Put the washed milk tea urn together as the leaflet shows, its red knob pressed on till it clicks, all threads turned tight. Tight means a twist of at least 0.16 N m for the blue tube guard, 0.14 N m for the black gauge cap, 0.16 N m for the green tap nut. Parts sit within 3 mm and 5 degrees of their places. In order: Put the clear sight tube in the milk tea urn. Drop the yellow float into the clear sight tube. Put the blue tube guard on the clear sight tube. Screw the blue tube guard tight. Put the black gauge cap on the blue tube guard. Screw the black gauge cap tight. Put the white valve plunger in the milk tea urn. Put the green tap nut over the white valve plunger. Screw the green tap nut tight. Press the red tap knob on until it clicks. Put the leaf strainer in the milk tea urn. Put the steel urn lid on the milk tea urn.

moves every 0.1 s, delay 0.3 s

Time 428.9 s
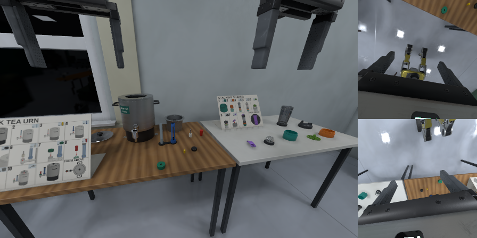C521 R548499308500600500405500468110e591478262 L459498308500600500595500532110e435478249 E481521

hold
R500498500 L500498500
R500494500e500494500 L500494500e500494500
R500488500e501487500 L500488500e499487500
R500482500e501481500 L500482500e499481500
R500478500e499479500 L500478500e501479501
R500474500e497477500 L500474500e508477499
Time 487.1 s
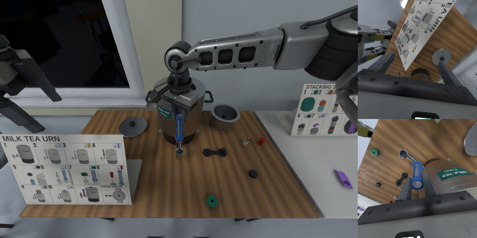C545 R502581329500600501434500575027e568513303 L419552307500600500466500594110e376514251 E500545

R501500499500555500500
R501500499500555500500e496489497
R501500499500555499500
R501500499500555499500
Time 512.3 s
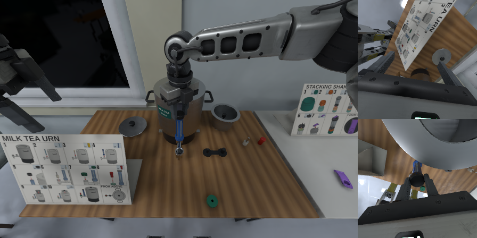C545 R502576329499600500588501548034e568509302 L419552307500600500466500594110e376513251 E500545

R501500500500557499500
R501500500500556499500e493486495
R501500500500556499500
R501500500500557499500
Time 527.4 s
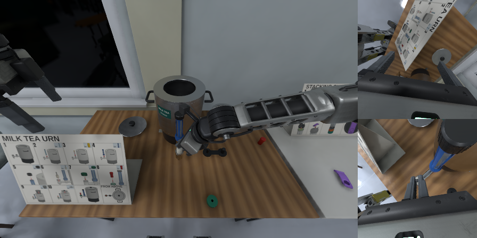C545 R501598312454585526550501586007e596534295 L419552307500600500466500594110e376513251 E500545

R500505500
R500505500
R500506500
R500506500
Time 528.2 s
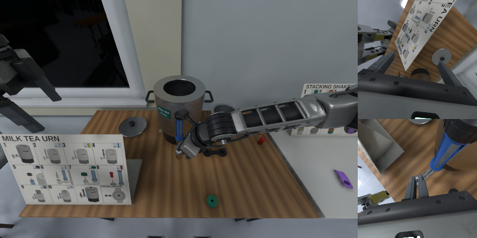C545 R501603312454585526551501586007e596538295 L419552307500600500466500594110e376513251 E500545

hold
R500501500
hold
hold
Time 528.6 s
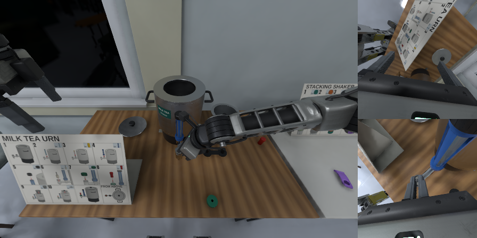C545 R501605312454585526550501586007e596539295 L419552307500600500466500594110e376513251 E500545

R500500500500500500513
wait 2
R500500500
R500493500
R500481500e501484501
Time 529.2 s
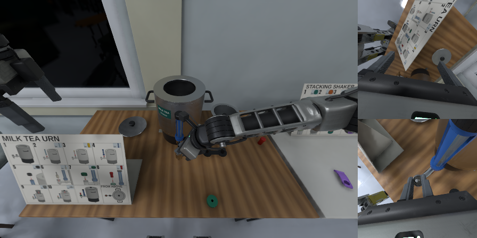C545 R501605312454585526550501586020e596539294 L419552307500600500466500594110e376513251 E500545

R507484493500493500538
R521502479500480499500
R529515470500471500500e529490479
R530520468500468500500e525488481
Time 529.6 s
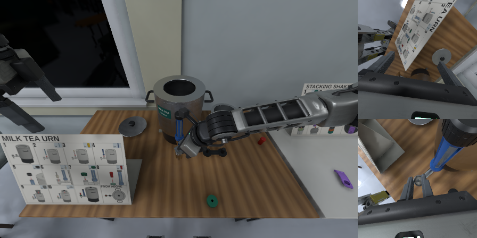C545 R502599311453585525547500588037e598534294 L419552307500600500466500594110e376513251 E500545

R529521468500468500500e519491483 Le500498499
R529522469500467500500e517500485
R530523469500466500500e517514482
R531527466500464500500e516522482
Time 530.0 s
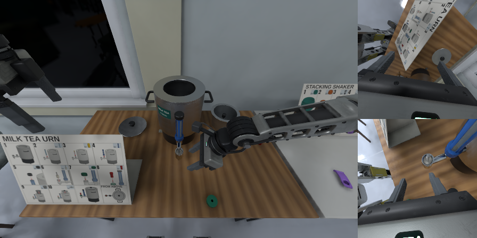C545 R513607299447585505509500600058e606532287 L419552307500600500466500594110e376514251 E500545

R532532463500461500500
R528535465500461500500
R519536474500465500500
R510533483500473500500
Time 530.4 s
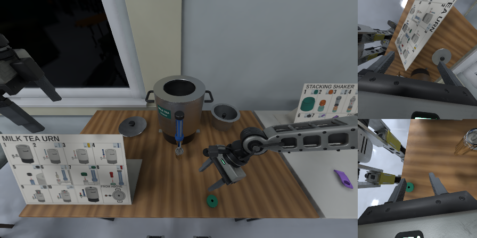C545 R528619283453585475452500588058e614538278 L419552307500600500466500594110e376513251 E500545

R504525492500483500500
R501516498501491499500
R500507500
R500502500500499500500
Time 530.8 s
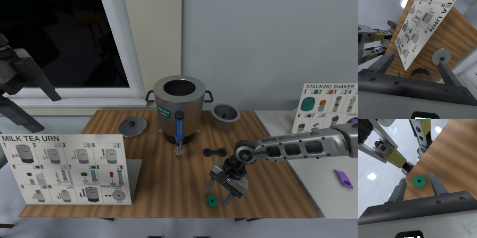C545 R534632275466584459423500563058e611544281 L419552307500600500466500594110e376513251 E500545

hold
hold
R500507501
R500514502500501500500
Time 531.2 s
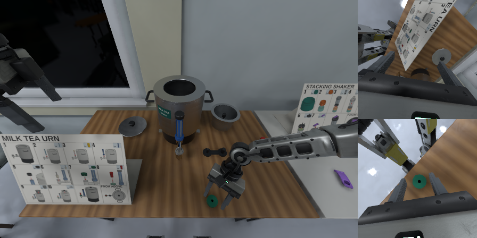C545 R534635275469585457419500559058e608546284 L419552307500600500466500594110e376513251 E500545

R500516501
R500515501
R500513501
R500510500
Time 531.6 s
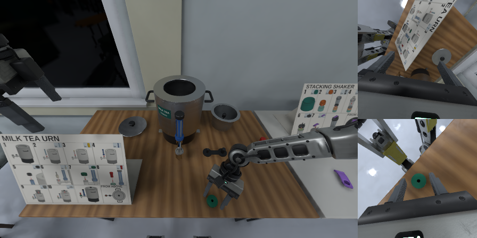C545 R534639275468585457420500560058e607549284 L419552307500600500466500594110e376513251 E500545

R500506500
hold
R500501500
R500500500501500500470
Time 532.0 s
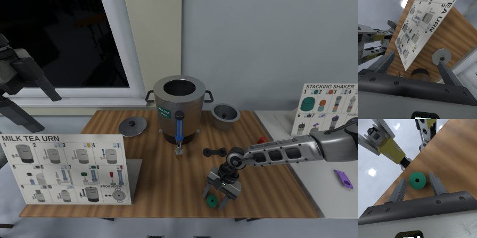C545 R534644275468585457420500560058e606552284 L419552307500600500466500594110e376513251 E500545

R500500500
hold
hold
hold
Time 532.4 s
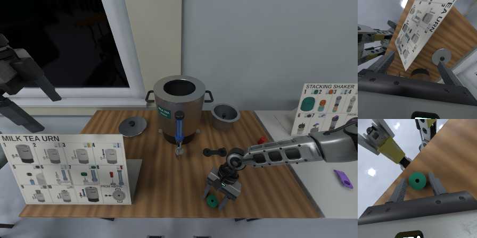C545 R534644275468585458420499560040e605552284 L419552307500600500466500594110e376513251 E500545

hold
R500488500e502491501
R499474501500501500500e506483500
R497461504500507500500e512477495
R495453508499514500500
R491446513499521500500
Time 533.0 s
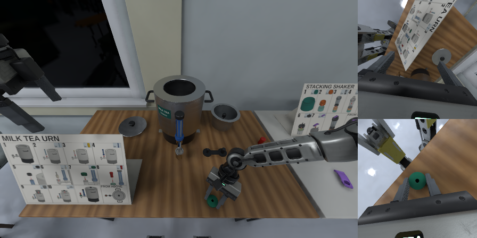C545 R534641275468585458420499560040e607548284 L419552307500600500466500594110e376513251 E500545

R486444518499525500500
R481445524500526500500
R476449529500527500500e500475501 Le500500500
R471456534499527500500e491476511
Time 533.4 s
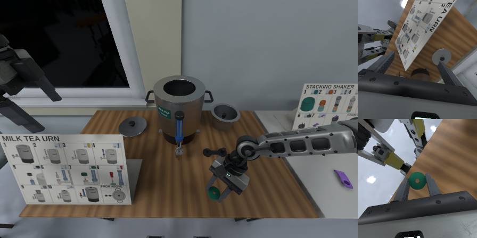C545 R531619280459585467437500578040e614537278 L419552307500600500466500594110e376513251 E500545

R465463539499527500500e481479520
R460475543500527500500e472483527
R458488543501526501500e467487529
R463502536501522501500
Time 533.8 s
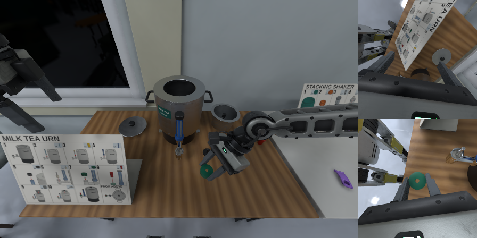C545 R520599293450585485472501596040e611527283 L419552307500600500466500594110e376513251 E500545

R471513527500516500500
R484519515500508500500
R496519505
R501512500
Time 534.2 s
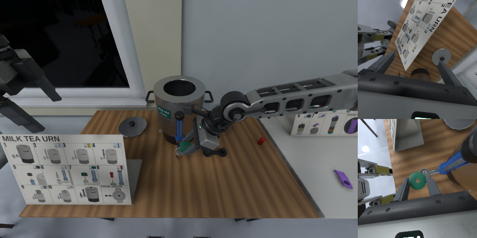C545 R503595310448585503507500600040e597524294 L419552307500600500466500594110e376513251 E500545

hold
hold
hold
hold
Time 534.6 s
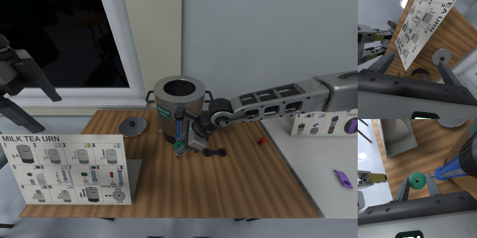C545 R500601312448585506511500599040e594527296 L419552307500600500466500594110e376513251 E500545

R501501499
hold
R500502499
R500504499
R500506500
R500506500
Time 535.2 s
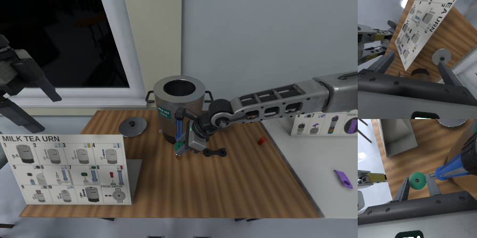C545 R501601312448585506511500599040e595527296 L419552307500600500466500594110e376513251 E500545

R500506500
R500506500
R500505500
R500505500
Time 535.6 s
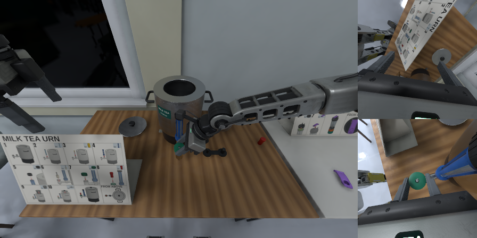C545 R500604312448585505511500599040e594529296 L419552307500600500466500594110e376513251 E500545

R500506500
R500506500
R500504499500500500500
hold
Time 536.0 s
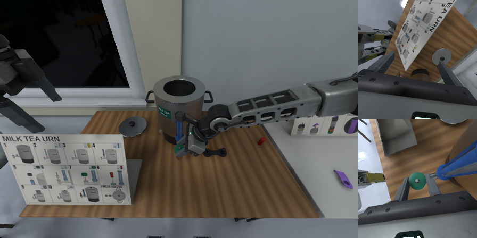C545 R501606312448585505511500599040e594530296 L419552307500600500466500594110e376513251 E500545

hold
R501503500500513500500e502507499 Le500501500
R501503500500526500500
R501503500500531500500
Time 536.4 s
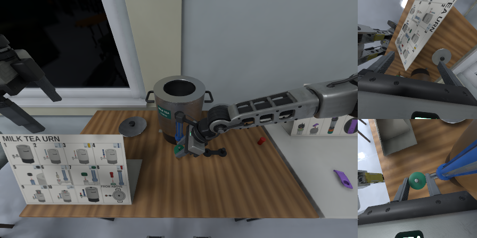C545 R501607312447585506511500599040e594531296 L419552307500600500466500594110e376513251 E500545

R501503501499534499500
R501502501499541499500
R502502501500547500500e474531508
R502502501500552500500e461529512
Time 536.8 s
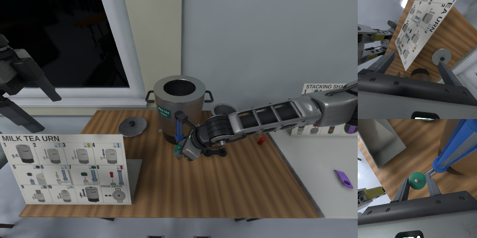C545 R501607312455585528552500585040e594538296 L419552307500600500466500594110e376513251 E500545

R502502501500556500500
R502502500500558500500e443521511
R503502500500559500500e441494514
R503502499500559501500e442474513
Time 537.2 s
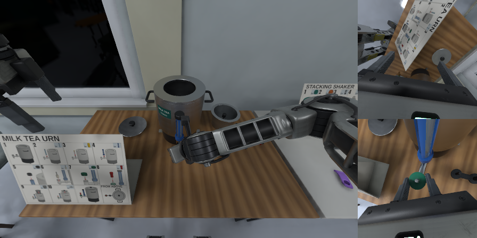C545 R501607313487585551597500526040e579551300 L419552307500600500466500594110e376513251 E500545

R503502499500558500500e448467509
R503502498500558500500e456474503
R502502498501556500500e465481499
R501502498501536500500e481486499
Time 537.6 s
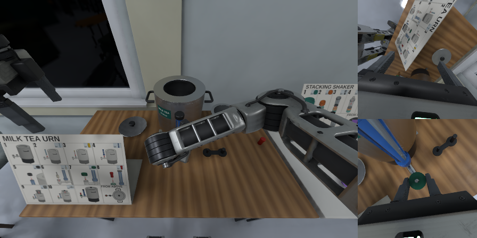C545 R503607313531585543582499442040e554544305 L419552307500600500466500594110e376513251 E500545

R501502499500514501511
hold
R500501500501500500500
hold
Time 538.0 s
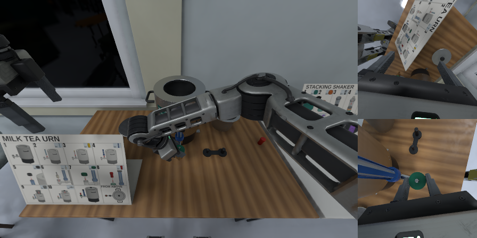C545 R503607312549585520540499408051e545538305 L419552307500600500466500594110e376513251 E500545

R500499500500497500500
R500500502500480500500
R499500503500459500500
R498500501500449500500
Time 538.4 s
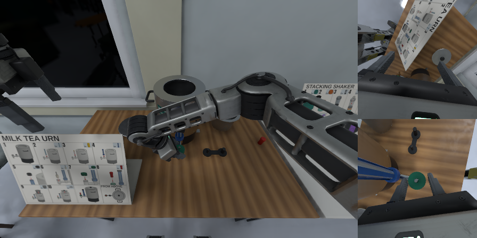C545 R503607312549585521540500408051e544538305 L419552307500600500466500594110e376513251 E500545

R498500501500447500500
R498500501500446500500e529478501
R498500501499447500500
R498500500499447500500e539477496
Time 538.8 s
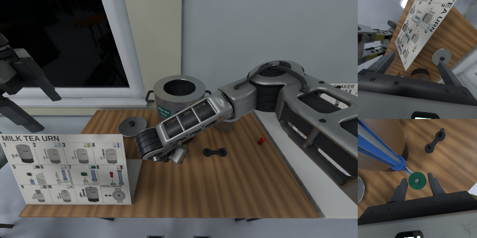C545 R502607313528585545585500448051e549533306 L419552307500600500466500594110e376513251 E500545

R498500499500447500500
R498500499500447500500e540476490
R498500498499448500500
R499499499499460500500
